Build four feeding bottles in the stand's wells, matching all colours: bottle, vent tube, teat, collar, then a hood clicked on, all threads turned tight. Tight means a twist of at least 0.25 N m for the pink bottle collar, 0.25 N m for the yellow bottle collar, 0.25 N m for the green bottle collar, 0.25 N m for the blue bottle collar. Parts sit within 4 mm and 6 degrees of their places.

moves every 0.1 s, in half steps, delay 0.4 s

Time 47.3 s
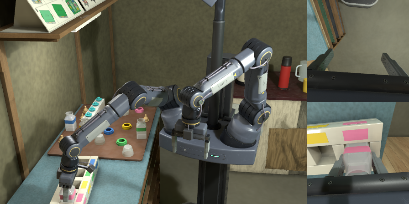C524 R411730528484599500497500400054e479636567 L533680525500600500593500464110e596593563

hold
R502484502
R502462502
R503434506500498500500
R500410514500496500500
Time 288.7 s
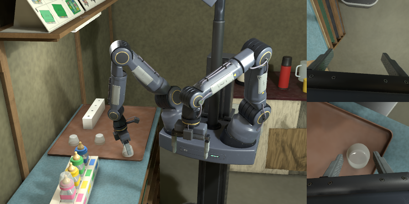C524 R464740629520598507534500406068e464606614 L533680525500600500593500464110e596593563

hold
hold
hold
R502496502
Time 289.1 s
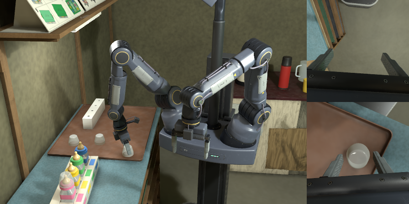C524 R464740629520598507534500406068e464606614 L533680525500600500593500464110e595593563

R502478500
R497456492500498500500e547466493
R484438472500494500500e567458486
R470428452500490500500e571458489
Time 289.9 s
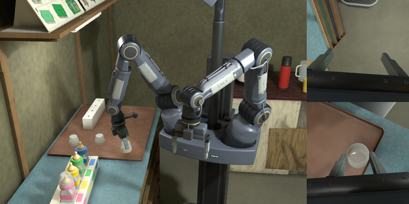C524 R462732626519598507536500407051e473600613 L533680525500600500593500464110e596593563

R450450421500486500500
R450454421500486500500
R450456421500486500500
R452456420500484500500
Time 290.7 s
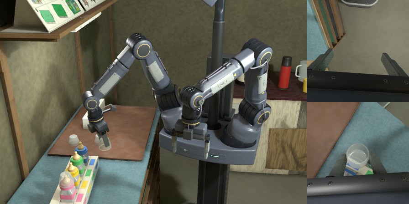C524 R441708594518598512554500416051e484596605 L533680525500600500593500464110e596593563

R449462419500486500500
R448466421500486500500
R445472417498486500500
R449488419498486500500
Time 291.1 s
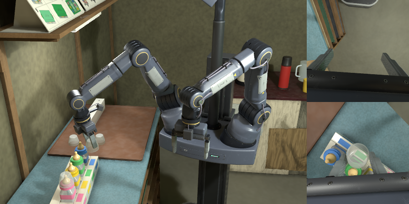C524 R429698574516598513564500423051e482601596 L533680525500600500593500464110e596593563

R463528441498490502500
R477562465498492502500
R492566485
R497550496
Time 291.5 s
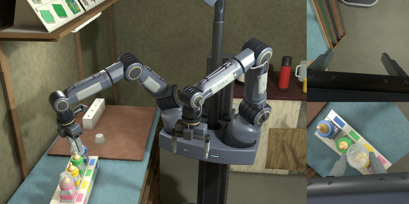C524 R417692556515598515571500430051e475613587 L533680525500600500593500464110e596593563

R502524500
R502508502
hold
hold
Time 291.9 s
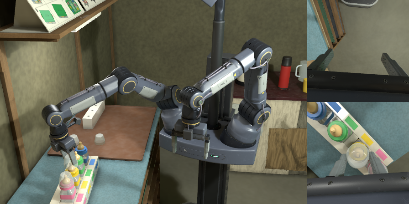C524 R412703549514598516575500433051e469625581 L532680525500600500593500464110e596593563

hold
hold
R504496501
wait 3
R502500502
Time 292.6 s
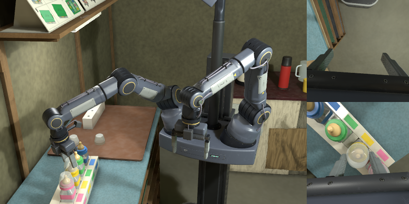C524 R412706549514598515575500433051e468626580 L533680525500600500593500464110e596593563

R502502502
R502504502
R502506502
R502506502
R504506501
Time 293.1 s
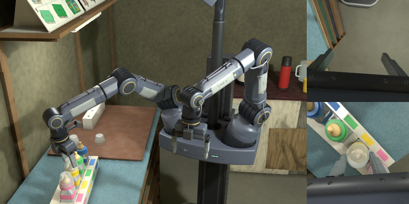C524 R412706549514598515575500433051e468626580 L533680525500600500593500464110e596593563

R504506501
R502508502
R502506502
hold
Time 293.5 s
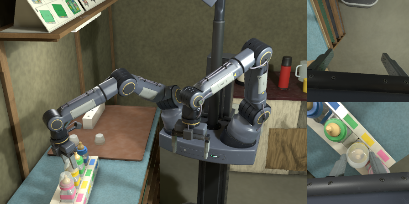C524 R412707549514598515575500433051e468627580 L533680525500600500593500464110e596593563

hold
R502510502
R502518502
R502528502e498518488
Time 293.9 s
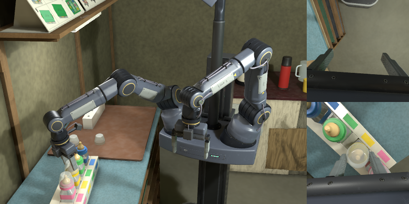C524 R412709549514598515575500433051e468627580 L533680525500600500593500464110e596593563

R503534504
R503534504502500498500
hold
hold
hold
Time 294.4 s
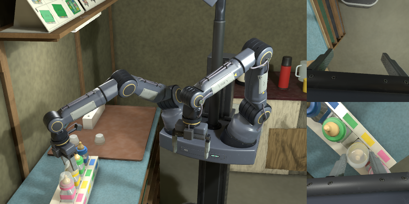C524 R412709549513598515575500433051e468628579 L533680526500600500593500464110e596593563

R505524503
R505512503
R503502504
R505494503
R505492503
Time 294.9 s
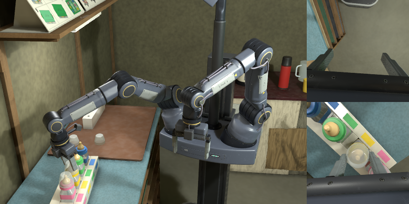C524 R412709549514598516575500434051e468629579 L533680525500600500593500464110e595593563

hold
R503494504
hold
hold
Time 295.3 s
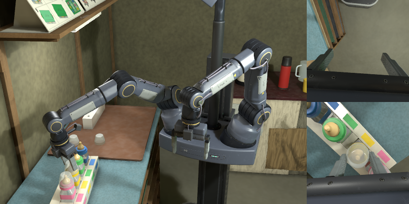C524 R412709549514598516575500434051e468628579 L532680525500600500593500464110e596593563

hold
R502500500
R502502500500500500517
R502502502
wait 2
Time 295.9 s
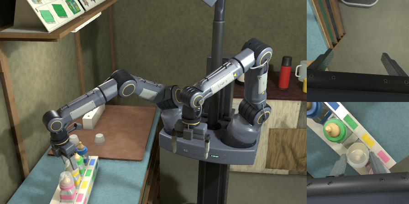C524 R412708550514598516575500434051e468628579 L533680525500600500593500464110e596593563

hold
hold
R504494501
R504474501
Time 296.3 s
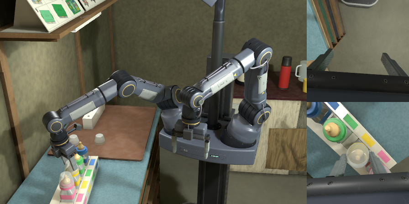C524 R412709550514598516575500433051e468628579 L533680525500600500593500464110e596593563

R501450506
R496428525498500502500
R491418550497500505500
R487438577497500505500
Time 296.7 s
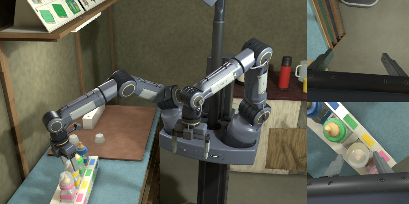C524 R412709550514598516575500434068e468628579 L533680525500600500593500464110e596593563

R482468596496500503500
R478494607496500503500e501462546
R478508609495500505500e498468543
R480518606495500505500
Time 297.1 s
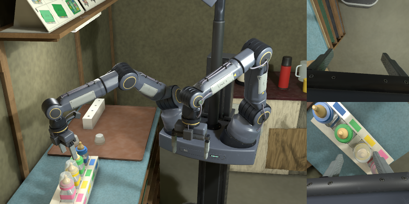C524 R411697553513598515575500433068e470619584 L533680525500600500593500464110e596593563

R479526604497500505500
R480532606497500505500
R479534604497500505500
R479536604497500505500
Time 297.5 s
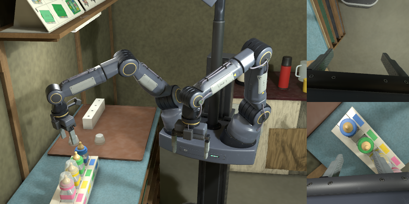C524 R406692576510599511575500434068e471610595 L533680525500600500593500464110e596593563

R481540600497500505500
R481540600497500505500
R479538600495500505500
R481538600495500505500
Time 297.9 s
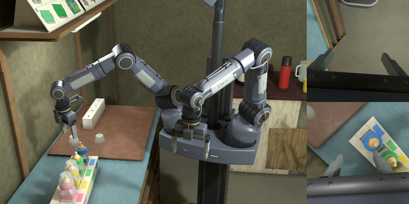C524 R401699599507599508575500433068e467607604 L533680525500600500593500464110e596593563

R479540604497500505500e462526532
R479542602497500505500e460532532
R480542598497500505500
R482546594497500505500
